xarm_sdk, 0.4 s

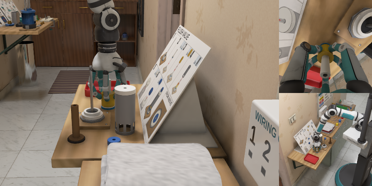R 477 320 786, 0 0 -100, -98 18 0, 39, tips 0 -28 145, 26 -9 146, 16 22 145, -17 23 146, -26 -8 145. Camera 758 -690 1157, -16 93 -33, 98 18 2
arm.set_servo_cartesian([476.7, 319.8, 786.2, -179.9, -0.2, -100.2])
arm.set_gripper_position(212)
arm.move_thumb(0.0, -27.7, 145.5)
arm.move_index(26.0, -8.7, 145.6)
arm.move_middle(16.0, 22.0, 145.4)
arm.move_ring(-16.6, 22.8, 145.7)
arm.move_little(-26.2, -8.4, 145.2)

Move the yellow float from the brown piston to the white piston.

arm.set_servo_cartesian([476.4, 319.9, 785.4, -180.0, -0.2, -102.0])
arm.set_gripper_position(223)
arm.move_thumb(0.0, -28.9, 145.5)
arm.move_index(27.2, -8.8, 145.7)
arm.move_middle(16.2, 23.1, 145.5)
arm.move_ring(-16.6, 23.9, 145.8)
arm.move_little(-27.3, -8.5, 145.2)
